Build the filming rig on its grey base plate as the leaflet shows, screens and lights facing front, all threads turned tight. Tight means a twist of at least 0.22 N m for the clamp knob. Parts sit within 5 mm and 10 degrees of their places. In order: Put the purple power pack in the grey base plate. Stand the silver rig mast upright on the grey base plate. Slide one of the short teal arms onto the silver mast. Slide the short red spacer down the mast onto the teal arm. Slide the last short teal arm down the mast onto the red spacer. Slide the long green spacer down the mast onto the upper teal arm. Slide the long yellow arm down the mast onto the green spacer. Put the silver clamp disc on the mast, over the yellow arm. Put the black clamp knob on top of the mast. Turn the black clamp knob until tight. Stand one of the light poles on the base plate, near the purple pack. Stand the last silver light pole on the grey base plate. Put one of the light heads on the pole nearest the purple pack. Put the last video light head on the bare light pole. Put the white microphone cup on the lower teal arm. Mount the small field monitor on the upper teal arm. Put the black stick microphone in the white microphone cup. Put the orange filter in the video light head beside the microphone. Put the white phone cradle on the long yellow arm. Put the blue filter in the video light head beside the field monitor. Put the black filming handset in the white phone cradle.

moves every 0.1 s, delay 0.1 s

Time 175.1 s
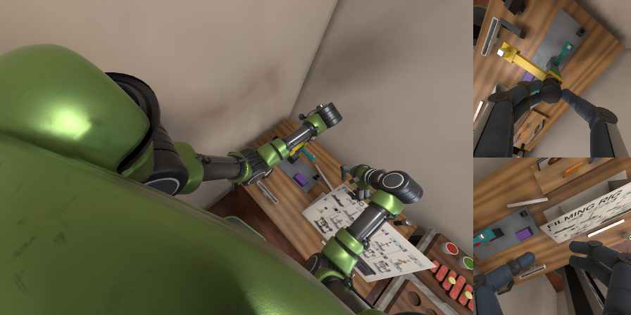C564 R614675303508600501531498405046t500468629i512531631m488531631e561650227 L588679369499600499548501588027t500522645i512478647m488478646e507634308

Li500508498m500507498
Lm500507498
Lt500488496i500509497m500509497
Li500510497
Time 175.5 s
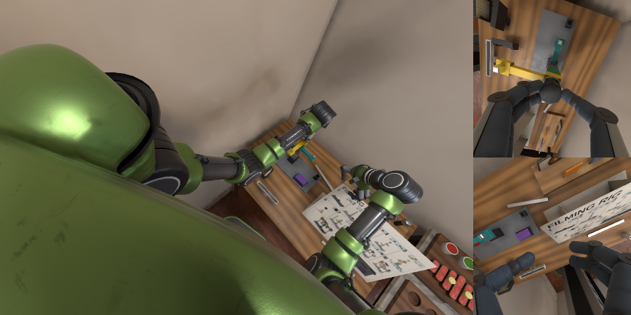C564 R614675303508600501531498405046t500468629i512531631m488531631e561650226 L588679370500600500566500575027t500522645i512478646m488478646e505635308

L499499500500499500500t500494499i500505499m500505499
L499499500500498500500t500501500i500500501m500500501
L498499499500486500500t500502500i500498500m500498500
L498499499500464500500t500503500i500497500m500497500
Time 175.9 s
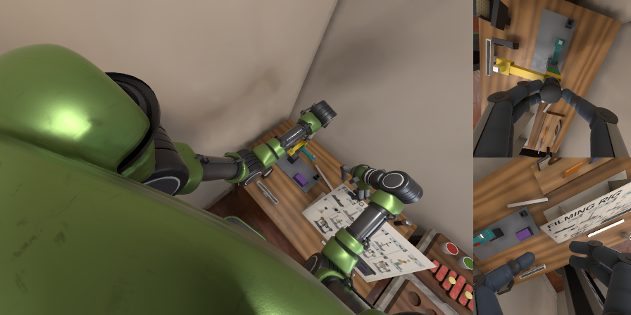C564 R614675303508600501531498405046t500468629i512531631m488531631e561650227 L588679370500600500564500577029t500523645i512477647m488477647e505635309

L498499499500445500500t500503500i500496500m500496500
L499499500500434500500t500503500i500496500m500497500
L498499501501431500500
L498498500501430500500
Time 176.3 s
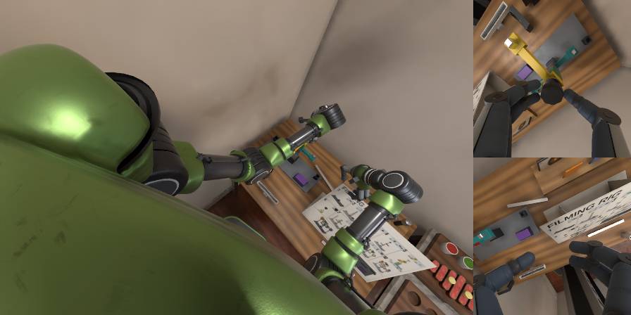C564 R614675303508600501531498405046t500468629i512531631m488531631e561650227 L588679370500600499507501600036t500527645i512473647m488474647e510632309

L498498500501430500500t500501500m500499500
L498498499501430500500t500501500
L497498499501443501500t500501500m500499500
L497498500501465501500t500501500
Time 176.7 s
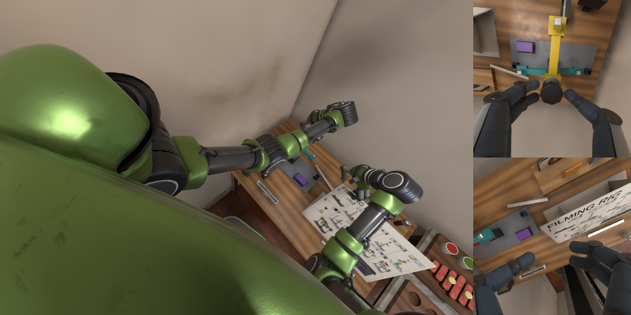C564 R614675303508600501531498405046t500468629i512531631m488531631e561650227 L587679369501600500431501572038t500528645i512472647m488473647e522620313

L497498500
hold
hold
hold
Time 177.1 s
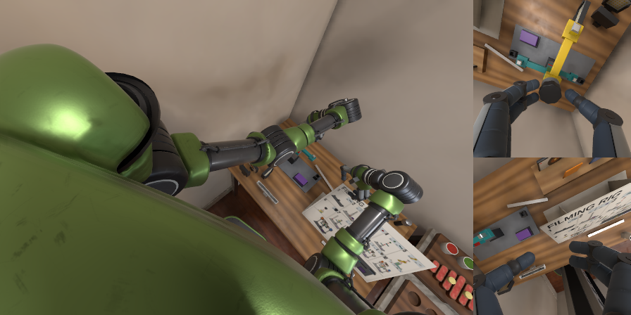C564 R614675303508600501531498405046t500468629i512531631m488531631e561650226 L587679370500600501417500556039t500529645i512472647m488472647e526613316

Lt500497500i500505500m500504500
L499499499499502500500t500496500m500505500
L499499499499503500500i500505500m500505500
L498499500500507500500t500496500i500503500m500504500
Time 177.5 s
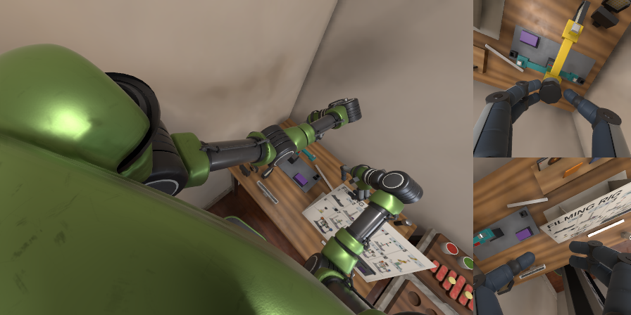C564 R614675303508600501531498405046t500468629i512531631m488531631e561650227 L587679370500600500418500557033t500526645i512476647m488476647e527613317

L498500500500525499500t500495499i500505499m500504499
L499500500500546499500t500487496i500511497m500510497
L499499499500561500500t500480492i500517494m500516494
L499499500501567500500t500483493i500515494m500513495
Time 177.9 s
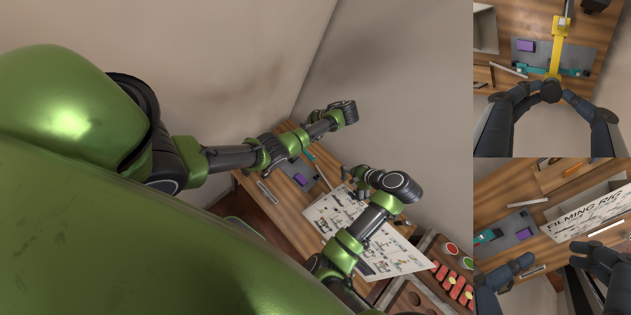C564 R614675303508600501531498405046t500468629i512531631m488531631e561650226 L587679370501600499442501582027t500522645i512478647m488479646e523618314

L499499500501569500500t500484494i500515495m500513496
L499498500501569499500t500485495
L499498500501569499500
L499498500501565499500
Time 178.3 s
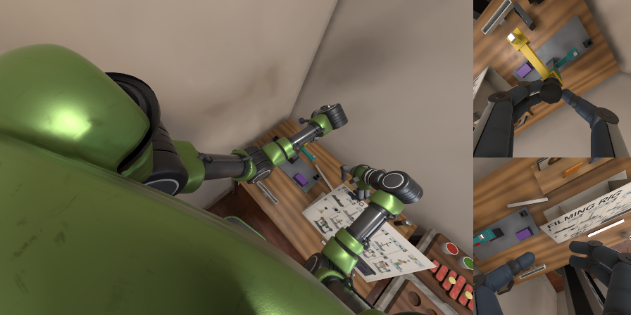C564 R614675303508600501531498405046t500468629i512531631m488531631e561650227 L588679369499600499520501598026t500522644i512479646m488479646e512631309

L500498500502546498500i500514496m500512497
L500498500501524498500t500486496
Lm500511497
Lt500486496i500513496
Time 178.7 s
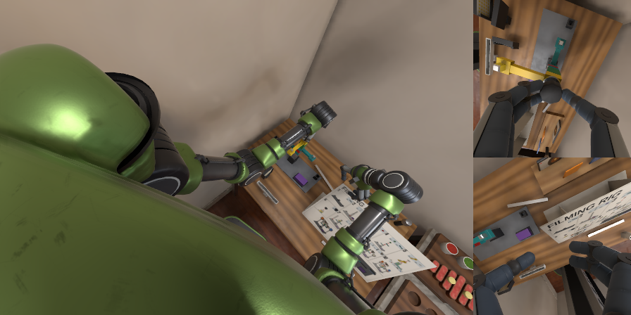C564 R614675303508600501531498405046t500468629i512531631m488531631e561650226 L588679369500600500565500576026t500522645i512479646m488479646e505635308

L499499500500501500500t500488496i500511496m500509497
Lt500489497i500510497m500508498
Lt500490497i500509497m500507498
Lt500491497
L498499499500499500500t500495499i500505499m500503499
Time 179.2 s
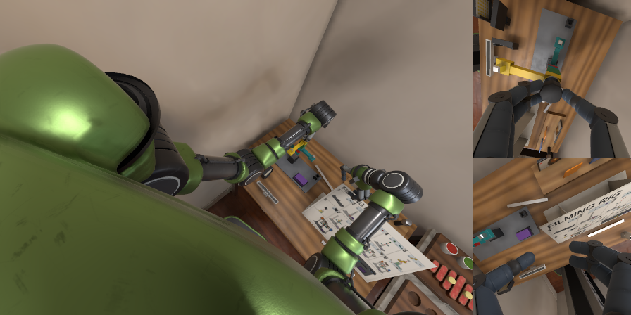C564 R614675303508600501531498405046t500468629i512531631m488531631e561650227 L588679370500600500566500576027t500522645i512478646m488479646e505635309

L498499499500498500500t500499500i500501500m500501500
L498499499500486500500t500501500i500499500m500499500
L498499499500464500500t500503500i500497500m500497500
L498499500500445500500t500504500i500496500m500496500
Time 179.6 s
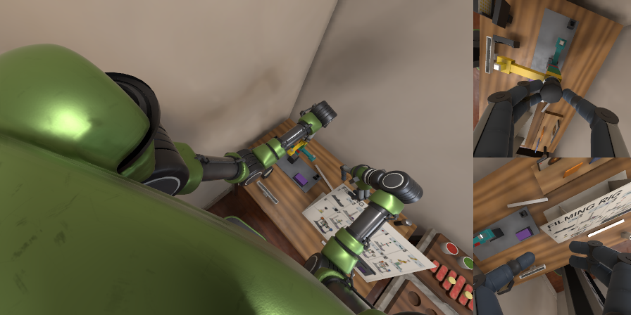C564 R614675303508600501531498405046t500468629i512531631m488531631e561650227 L588679370500600500558500581030t500524645i512477647m488478647e505635308

L498499500500434500500i500496500m500496500
L499499500501431500500i500496500
L499499500501430500500t500501500m500498500
L498498500501430500500t500501500
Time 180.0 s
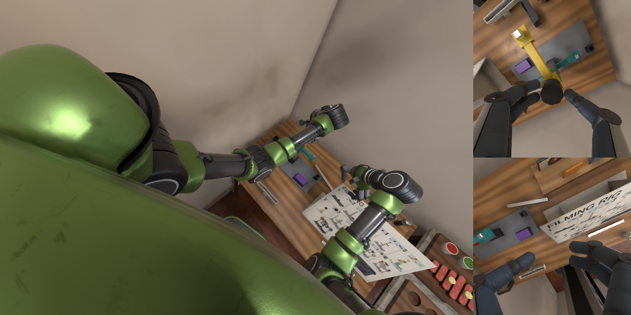C564 R614675303508600501531498405046t500468629i512531631m488531631e561650227 L587679370500600499486501599037t500528645i512473647m488474647e513630309

L498498500501430500500t500501500m500499500
L497497499501443501500t500501500
L497497500500465501500m500499500
L497498500500485501500
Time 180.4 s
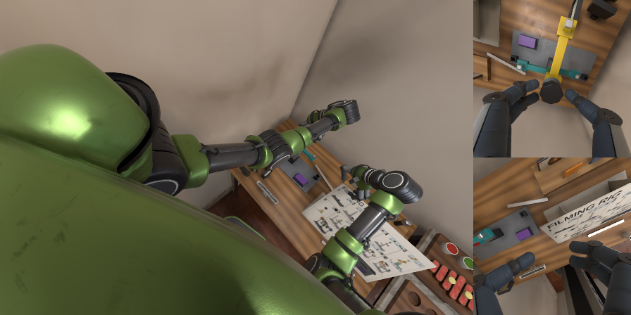C564 R614675303508600501531498405046t500468629i512531631m488531631e561650226 L587679369501600500422500562039t500528645i512472647m488473647e524616315

hold
hold
hold
L498499499500501500500t500496500i500505500m500504500
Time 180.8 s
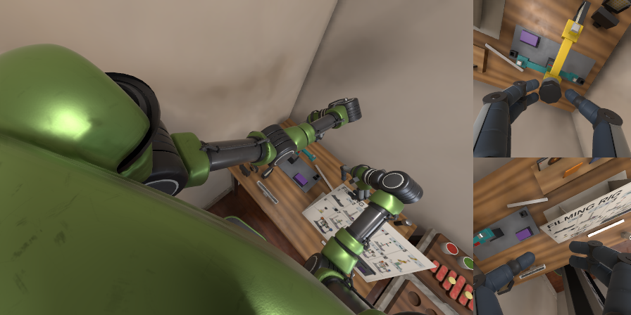C564 R614675303508600501531498405046t500468629i512531631m488531631e561650227 L587679370500600500417500556040t500529645i512472647m488472647e527612317

L498500499500502500500t500495500i500506500m500505500
L498500499500503500500m500505500
L499499499500507499500i500502499m500502499
L499499499500525499500t500491497i500507498m500507498
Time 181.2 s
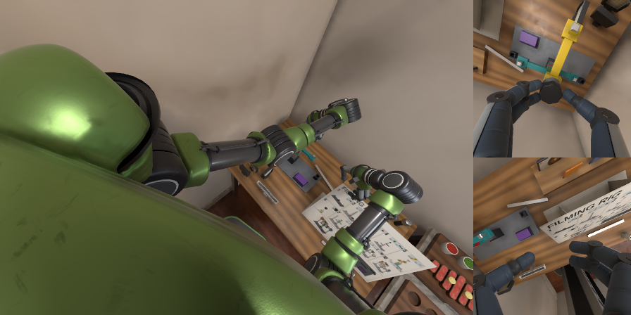C564 R614675303508600501531498405046t500468629i512531631m488531631e561650226 L587679370500600500419500558031t500524645i512477647m488476647e526613316

L499499500500546499500t500484494i500512496m500512496
L499499500500561500500t500482493i500514495m500514496
L499499500501567500500t500483494i500515496m500515496
L499499500501569500500
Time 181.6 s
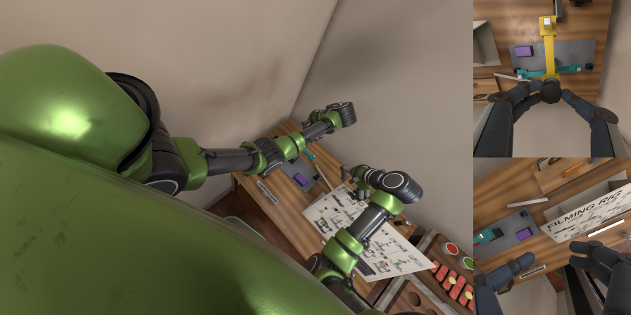C564 R614675303508600501531498405046t500468629i512531631m488531631e561650226 L587679370500600499459501591026t500521644i512478646m488478646e520622312

L499499500501569500500i500514496
L499499500501569500500m500513496
L499499500502565499500t500485495i500512496m500512496
L499498500502546499500t500486495
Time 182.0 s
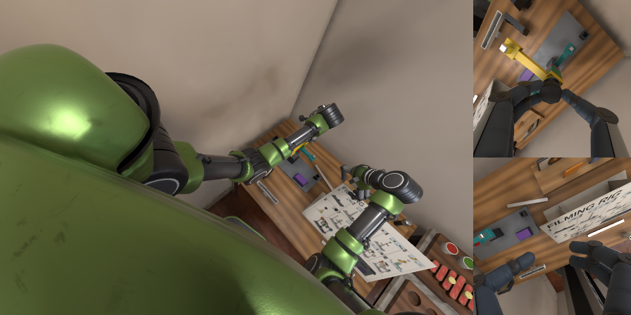C564 R614675303508600501531498405046t500468629i512531631m488531631e561650227 L588679369499600499539502592026t500522644i512479646m488478646e509632309

L499498501501524499500t500487496i500511497m500511497
hold
L499499500500502499500t500487496i500510497m500510497
Lt500488496
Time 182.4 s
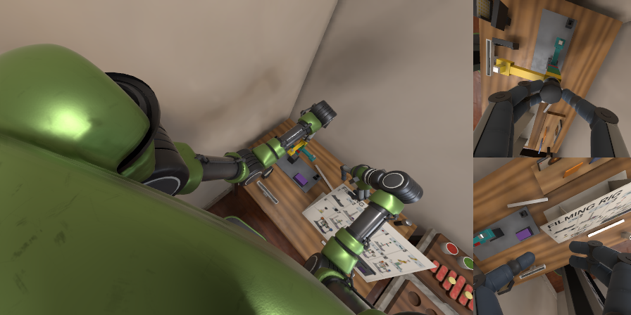C564 R614675303508600501531498405046t500468629i512531631m488531631e561650226 L588679370500600500565500576026t500522644i512479646m488478646e505635308

Lm500509497
Lt500489496i500509497
Lt500494499i500505499m500505499
L499499499500499500500t500499500i500501500m500501500
L498499499500486500500t500501500i500499500m500499500
L498499499500464500500t500502500i500497500m500497500
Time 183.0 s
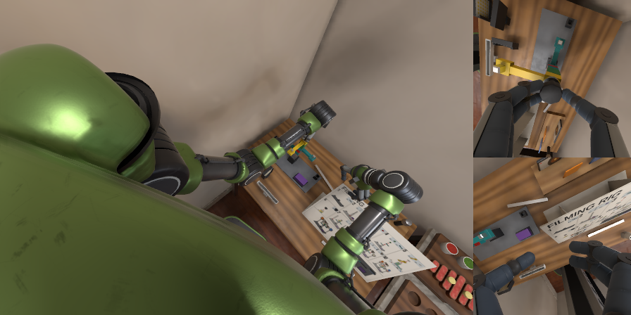C564 R614675303508600501531498405046t500468629i512531631m488531631e561650227 L588679370500600500565500576028t500523645i512478647m488478646e505635309

L498499499500445500500t500504500i500496500m500496500
L499499500500434500500i500496500
L499499500501431500500i500497500
L499498500501430500500i500498500m500498500
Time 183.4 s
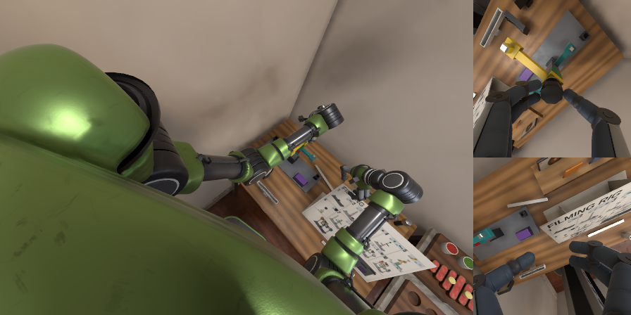C564 R614675303508600501531498405046t500468629i512531631m488531631e561650227 L588679370500600499517501598035t500527645i512475647m488474646e510632309

L498498500501430501500t500501500i500498500
L497498500501430501500t500501500
L497498500501443501500t500501500
L496498500501465501500t500501500
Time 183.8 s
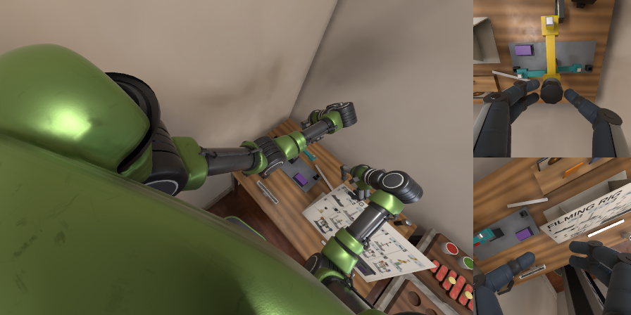C564 R614675303508600501531498405046t500468629i512531631m488531631e561650227 L587679370501600499438501579038t500528645i512472647m488473647e522619313

L497498499500485500500
hold
hold
L498499500500500500500
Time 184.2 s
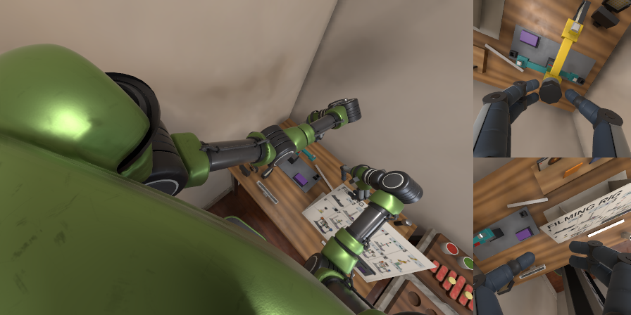C564 R614675303508600501531498405046t500468629i512531631m488531631e561650226 L587679369500600500417500557039t500529645i512472647m488472647e526613316

hold
hold
L498499499500501500500t500496500i500504500m500504500
L498499499500502500500i500505500m500505500
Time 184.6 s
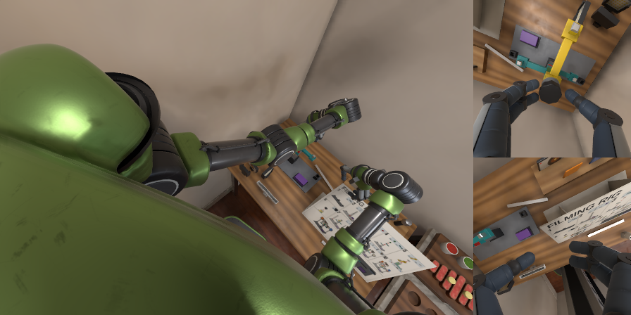C564 R614675303508600501531498405046t500468629i512531631m488531631e561650227 L587679370500600500417500556040t500529645i512472647m488472647e527612317

L498499499500503500500t500496500i500505500
L499499499500506500500t500500501i500501500m500501500
L499499499500525499500t500495499i500504499m500504499
L499499499500546499500t500486495i500511497m500511497
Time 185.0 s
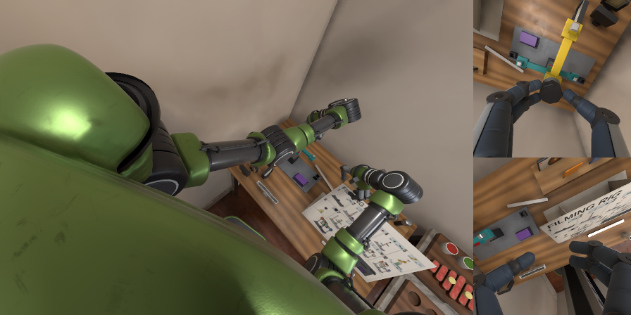C564 R614675303508600501531498405046t500468629i512531631m488531631e561650227 L587679370500600500419500559032t500525645i512476647m488476647e526613316

L499500500500561500500t500476490i500519494m500519494
L499499500501567500500t500479491i500517494m500517494
L499499500501569500500t500481493i500516495m500516495
L499499500501569500500t500483494i500514495m500515495
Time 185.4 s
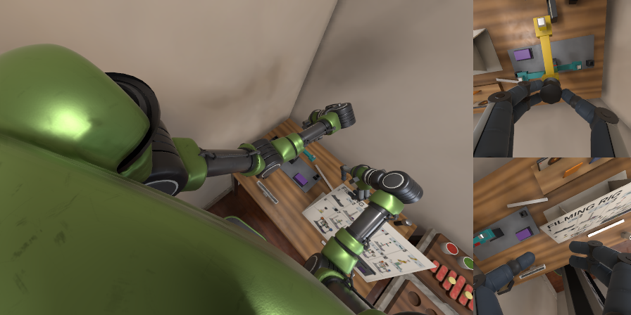C564 R614675303508600501531498405046t500468629i512531631m488531631e561650227 L588679370500600499469501595026t500522644i512479646m488479646e517625311

L499499500501569500500t500484495m500514496
L499498500501565499500t500485495i500513496
L499498500502546499500m500513496
L499498501501524499500t500485495i500512496m500512496
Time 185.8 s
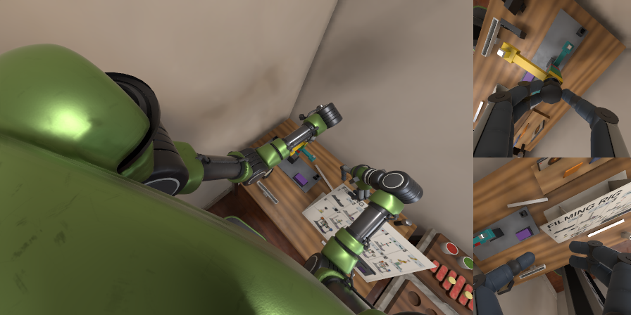C564 R614675303508600501531498405046t500468629i512531631m488531631e561650227 L588679369499600499548501588026t500522644i512479646m488479646e507634308

L499498500501508499500t500486495
Lt500486496i500511497
Lt500487496m500511497
hold
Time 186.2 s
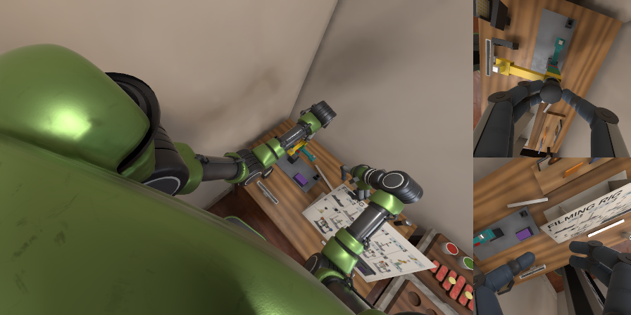C564 R614675303508600501531498405046t500468629i512531631m488531631e561650226 L588679370500600500565500576026t500522644i512479646m488479646e505635308

Li500510497
Lt500491497i500507498m500508498
Lt500497499i500503499m500503499
L499499499500495500500t500501500i500499500m500499500
L498499499500475500500t500502500i500498500m500498500
L498499499499454500500t500503500i500497500m500497500
